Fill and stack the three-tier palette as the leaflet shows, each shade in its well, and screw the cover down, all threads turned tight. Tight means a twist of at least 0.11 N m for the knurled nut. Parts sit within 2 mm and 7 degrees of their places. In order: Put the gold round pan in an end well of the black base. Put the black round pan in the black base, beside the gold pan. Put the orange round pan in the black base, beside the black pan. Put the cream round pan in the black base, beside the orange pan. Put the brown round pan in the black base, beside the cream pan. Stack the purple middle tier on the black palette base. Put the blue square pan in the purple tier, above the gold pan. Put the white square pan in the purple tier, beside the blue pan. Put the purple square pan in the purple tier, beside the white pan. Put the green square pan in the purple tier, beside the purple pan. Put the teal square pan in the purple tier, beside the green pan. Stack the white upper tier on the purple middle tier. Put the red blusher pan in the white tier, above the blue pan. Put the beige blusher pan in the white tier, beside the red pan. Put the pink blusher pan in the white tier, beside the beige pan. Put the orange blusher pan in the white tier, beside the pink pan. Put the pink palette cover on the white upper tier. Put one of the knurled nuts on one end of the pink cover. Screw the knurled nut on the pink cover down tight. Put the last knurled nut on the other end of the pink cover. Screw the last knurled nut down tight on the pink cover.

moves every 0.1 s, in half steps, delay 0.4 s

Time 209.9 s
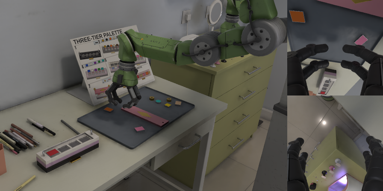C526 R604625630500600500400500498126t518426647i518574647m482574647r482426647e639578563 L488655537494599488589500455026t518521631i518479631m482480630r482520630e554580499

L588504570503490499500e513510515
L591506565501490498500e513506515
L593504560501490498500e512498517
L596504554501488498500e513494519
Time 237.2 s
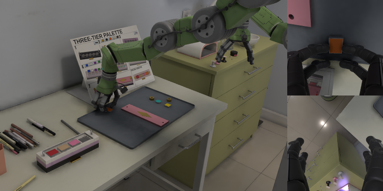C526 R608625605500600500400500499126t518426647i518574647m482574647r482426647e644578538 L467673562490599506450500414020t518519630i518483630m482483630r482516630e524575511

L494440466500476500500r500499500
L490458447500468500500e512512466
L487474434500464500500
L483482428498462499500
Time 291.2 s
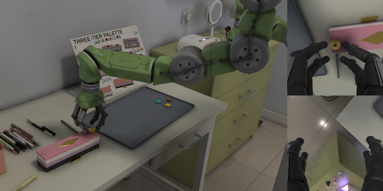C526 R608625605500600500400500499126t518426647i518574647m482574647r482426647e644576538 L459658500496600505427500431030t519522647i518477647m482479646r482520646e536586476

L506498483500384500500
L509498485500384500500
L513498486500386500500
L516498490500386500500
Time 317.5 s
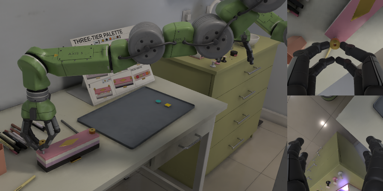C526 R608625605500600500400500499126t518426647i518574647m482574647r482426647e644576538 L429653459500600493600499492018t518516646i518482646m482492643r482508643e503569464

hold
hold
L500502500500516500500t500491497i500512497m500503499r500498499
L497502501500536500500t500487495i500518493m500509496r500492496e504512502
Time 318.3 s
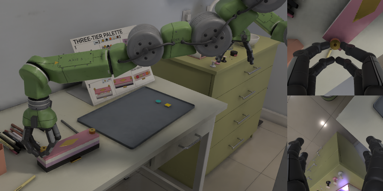C526 R608625605500600500400500499126t518426647i518574647m482574647r482426647e644576538 L429657459499600494599500488017t518516646i518483646m482493643r482508643e503570464

L495496511500590500500t500490496i500515495m500504499r500496499
L498496510500574500500t500492497i500512496m500501500r500499500
L501496507502544501500t500494498i500509497m500498501r500502501
Lt500495498i500507498m500496501r500504501
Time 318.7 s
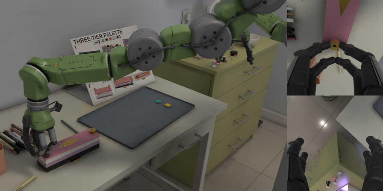C526 R608625605500600500400500499126t518426647i518574647m482574647r482426647e644576538 L427657460496600495577500437015t518514647i518483646m482495643r482506642e504573464

Lt500496498i500505498m500495501r500505501
Li500504499m500495502r500505502
L504496500500502500500t500494498i500507498m500499501r500501501
L502496501500516500500t500490496i500512496m500507498r500493498
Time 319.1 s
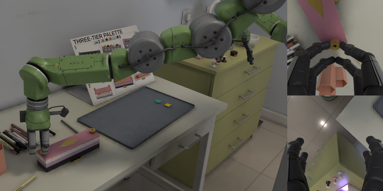C526 R608625605500600500400500499126t518426647i518574647m482574647r482426647e644576538 L425657462494600498535500406016t518515647i518483646m482494644r482508643e504574464

L502496505500534500500t500485494i500519492m500514494r500486494
L502496510500570500500i500520492m500513494r500487494
L501496516500602500500t500488495i500516493m500505497r500495497
L505496518500618500500i500515494r500496498
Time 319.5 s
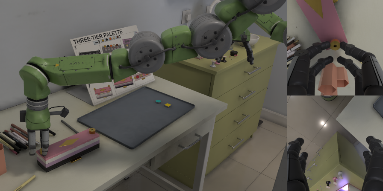C526 R608625605500600500400500499126t518426647i518574647m482574647r482426647e644576538 L425657462493600498534500406017t518516647i518483647m482489645r482513645e504574464

L509496518500620500500t500489496i500513495m500503499r500497499
L513496515500620500500t500490496m500503499r500497499
L516496512500620500500t500489496
L520496509500620500500t500489496i500512496m500503499r500497499
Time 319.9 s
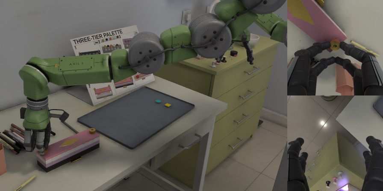C526 R608625605500600500400500499126t518426647i518574647m482574647r482426647e644576538 L425657464494600501488500401016t518515647i518484646m482495643r482507643e504575464

L522496506500620500500
L519498502500606500500t500490496i500511496m500502499r500498499
L518498500500588500500t500491496i500510496m500501499r500499499
L512496499500552500500t500492497i500509497m500500499r500501500
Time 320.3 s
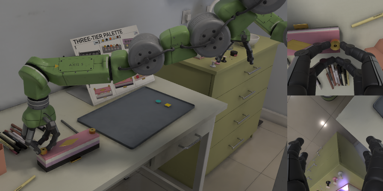C526 R608625605500600500400500499126t518426647i518574647m482574647r482426647e644576538 L427657467497600506411500455016t518516647i518484646m482494643r482507643e505576464

hold
Lt500488495i500513495m500504498r500496498
Lt500486494i500516493m500507497r500492497
Lt500489496i500513495m500506498r500494498
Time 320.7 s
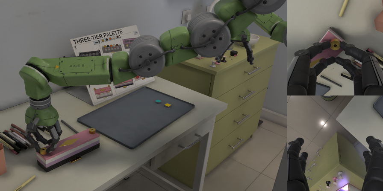C526 R608625605500600500400500499126t518426647i518574647m482574647r482426647e644576538 L430657468501600506403500523016t518516647i518484646m482494643r482507643e505578464

L504496502500494500500t500497499i500504499m500501500r500499500
L502496501500486500500t500501500i500499500m500499500r500502500
L497496501500468500500t500502500i500498500m500498500r500503500
L495498502500448500500t500502500i500498500m500497500r500503500
L491496500500420500500t500502500i500498500m500496500r500503500
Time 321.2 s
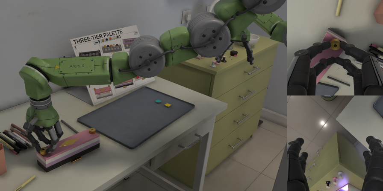C526 R608625605500600500400500499126t518426647i518574647m482574647r482426647e644576538 L430657468502600506403500526016t519516647i518484646m482494643r482507643e505577464

L488496497500398500500t500505500i500495500m500491501r500507501
L488498492500386500500m500490502r500509502
L487496490499382502500t500502500i500498500m500490503r500509503
Re499498502 L490496489499382502500t500500499m500493502r500507502e500500500
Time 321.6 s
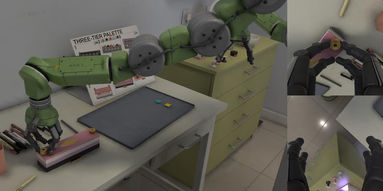C526 R608625605500600500400500499126t518426647i518574647m482574647r482426647e644576538 L429657468501600507400500505021t519519647i518482647m482492643r482510643e504576464

L493498486500382500500
L498498486500382500500m500497501r500502501
L501496483500382500500
L505496485500384500500
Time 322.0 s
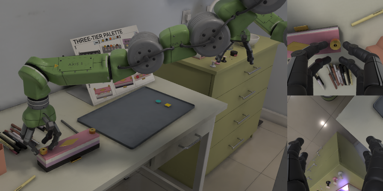C526 R608625605500600500400500499126t518426647i518574647m482574647r482426647e644576538 L426657467496600505426500433030t519523647i518477647m482482645r482518645e504575464

L508496484500384500500
L511498485500382500500
L513498486500382500500e497492501
L516498490500384500500e497492501
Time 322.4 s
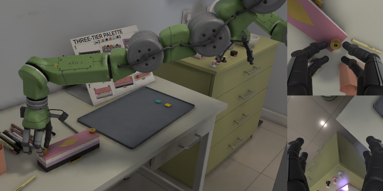C526 R608625605500600500400500499126t518426647i518574647m482574647r482426647e644576538 L425657464494600500502500400029t519523646i518478647m482478646r482522647e503574464

L517496492500384500500e497490501
L520496496498382499500e499494502
L521498499498382499500e499500502
L519498502500384500500e497498501
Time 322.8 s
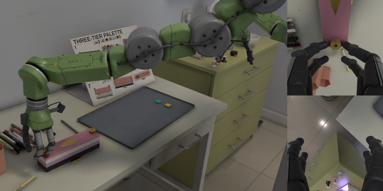C526 R608625605500600500400500499126t518426647i518574647m482574647r482426647e644576538 L426657461496600495576500435029t519523646i518478647m482478647r482522647e503572464

L517496506500384500500e500498500
L515496509500382500500e497498501
L515498511500386500500e499500502
L512496512500398500500e499500502
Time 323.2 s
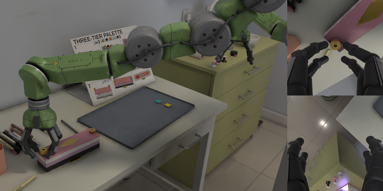C526 R608625605500600500400500499126t518426647i518574647m482574647r482426647e644576538 L430657460502600493597500524029t519523646i518478647m482478647r482522647e503571464

L508498511500414500500e499498502
L506498507500448500500
hold
hold
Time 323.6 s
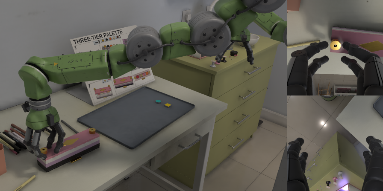C526 R608625605500600500400500499126t518426647i518574647m482574647r482426647e644576538 L433657461506600496556500583029t519523646i518478647m482478647r482522647e503571464

hold
L503496499t500496500i500505500m500505500r500495500
hold
L503496499500502500500t500496500i500505500m500505500r500494500
